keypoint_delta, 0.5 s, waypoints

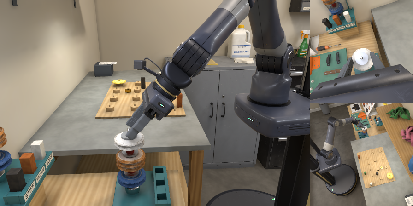R -64 279 558, -65 76 -6, -9 -1 100, 54. Base. Camera 1302, -1 36 93, 100 2 0

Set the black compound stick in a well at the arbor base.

R519476581491499534510500505 B500500500
